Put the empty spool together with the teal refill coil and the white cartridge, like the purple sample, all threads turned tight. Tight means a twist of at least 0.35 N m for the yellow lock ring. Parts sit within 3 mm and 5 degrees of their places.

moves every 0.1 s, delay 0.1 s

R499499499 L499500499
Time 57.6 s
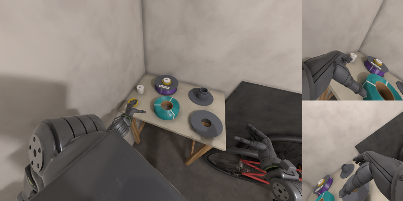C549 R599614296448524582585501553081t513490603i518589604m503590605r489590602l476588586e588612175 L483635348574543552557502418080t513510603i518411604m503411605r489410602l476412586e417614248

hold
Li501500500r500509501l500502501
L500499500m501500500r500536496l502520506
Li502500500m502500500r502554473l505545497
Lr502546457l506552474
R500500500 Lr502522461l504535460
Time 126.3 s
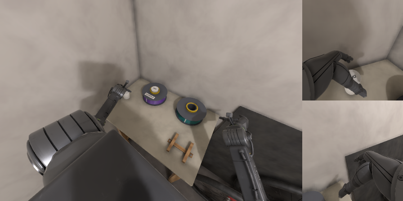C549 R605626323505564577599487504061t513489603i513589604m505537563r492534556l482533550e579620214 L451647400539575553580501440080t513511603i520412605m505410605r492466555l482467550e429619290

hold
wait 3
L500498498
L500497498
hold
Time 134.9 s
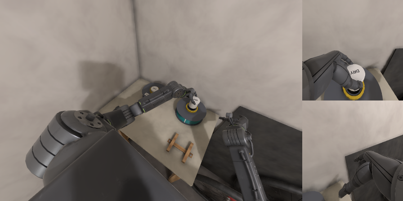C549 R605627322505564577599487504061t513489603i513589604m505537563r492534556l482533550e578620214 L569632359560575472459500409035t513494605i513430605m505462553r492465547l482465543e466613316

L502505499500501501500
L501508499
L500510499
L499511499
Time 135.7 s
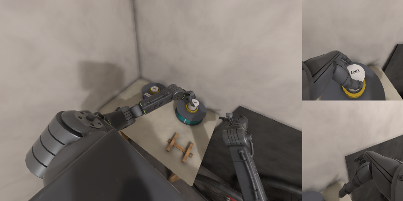C549 R605627323505564577599487504061t513489603i513589604m505537563r492534556l482533550e578620214 L570638359559575472458499409035t513494605i513430605m505462553r492465547l482465543e467614315

L500522499
L500518499
L500514499
L500510499
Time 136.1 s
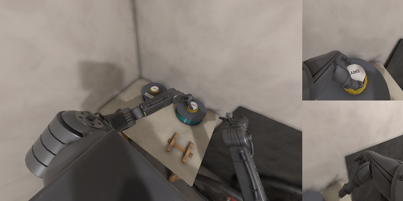C549 R605627323505564577599487504061t513489603i513589604m505537563r492534556l482533550e579620214 L570646359559575472458499409035t513494605i513431605m505462553r492465547l482465543e468615313

L500508499
hold
hold
hold
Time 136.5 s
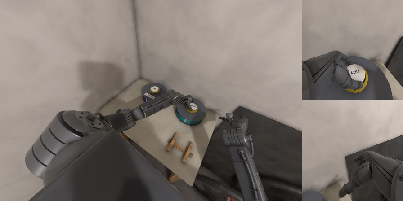C549 R605627323505564577599487504061t513489603i513589604m505537563r492534556l482533550e579620214 L570648359560575472458499409035t513494605i513431605m505462553r492465547l482465543e468616313

R500500499
L501502499
hold
hold
L500499499
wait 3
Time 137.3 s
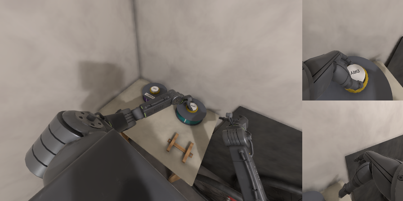C549 R605627323505564577599487504061t513489603i513589604m505537563r492534556l482533550e579620214 L570648359560575472458499409035t513494605i513431605m505462553r492465547l482465543e468616313

hold
hold
L500499499
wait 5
Lt500487499i501511499r500499500
L500500499t500495500i500504500
L501502499t500501500i500499500r500501500
Lt500501500r500501500
Lt500501500i500498500
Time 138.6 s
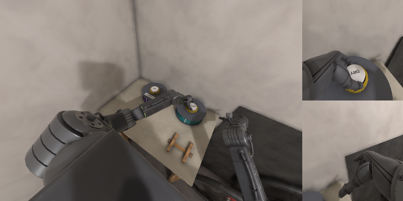C549 R605627323505564577599487504061t513489603i513589604m505537563r492534556l482533550e578620214 L570648359560575472458499409037t513496605i513431605m505462553r492464547l482465543e468616312

Lt500502500i500497500
Lt500505500i500492500m500500501r500500501l500500501
Lt500511499i500484499m500501504r500501503l500502502
Lt500515498i500478497m500500505l500501502
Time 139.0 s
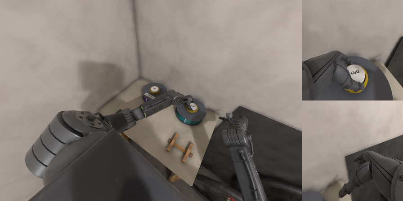C549 R605627323505564577599487504061t513489603i513589604m505537563r492534556l482533550e578620214 L570648359560575472458499409042t513499605i514427605m505462554r492465548l482465543e468616313

Lt500510498i500485497m500500505r500501506l501502504
Li500495499m500500505l500500503
Lm500501504
Li500502501m500501503l500500501
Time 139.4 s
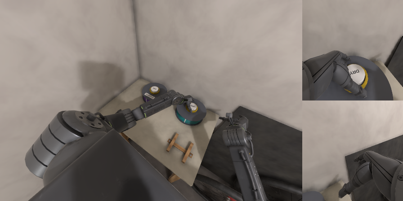C549 R605627322505564577599487504061t513489603i513589604m505537563r492534556l482533550e578620214 L570649359559575472458499409062t513511603i513409603m505463560r492466554l482467547e468616312

Lt500500501r500500501l501501503
hold
Ll500500501
Ll500500501
hold
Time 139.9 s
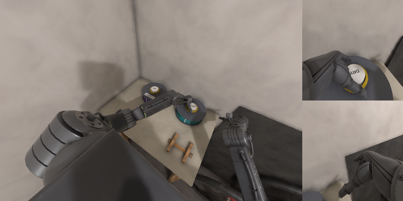C549 R605627322505564577599487504061t513489603i513589604m505537563r492534556l482533550e578620214 L570649359559575472458499409061t513511603i513411604m505463562r492466555l482467551e468616312

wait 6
L499498499
L499495499
L499491499
L497482498
L493474497
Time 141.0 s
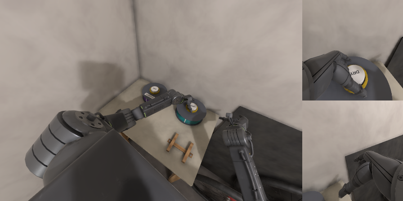C549 R605627322505564577599487504061t513489603i513589604m505537563r492534556l482533550e578620214 L570647359559575472458499409061t513511603i513411604m505463562r492466555l482467551e468616312

L482471493
L470473490
L458477487
L451479485
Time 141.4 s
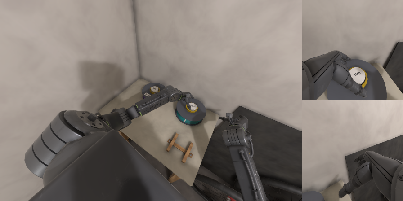C549 R605627322505564577599487504061t513489603i513589604m505537563r492534556l482533550e578620214 L565639357560575472458499409061t513511603i513411604m505463562r492466555l482467551e462615313

L452482485
L458485486
L468489489
L478492492
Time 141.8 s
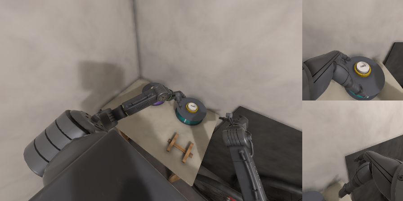C549 R605627323505564577599487504061t513489603i513589604m505537563r492534556l482533550e579620214 L548633353560575472459500409061t513511603i513411604m505463562r492466555l482467551e446614312

L488495495
hold
L498499498
hold
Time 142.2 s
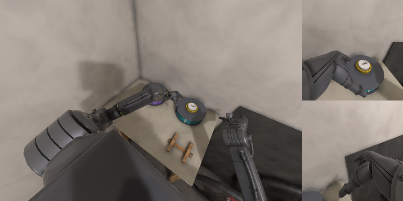C549 R605627323505564577599487504061t513489603i513589604m505537563r492534556l482533550e579620214 L544631351560575472458499409061t513511603i513411604m505463562r492466555l482467551e440613311

hold
hold
hold
hold
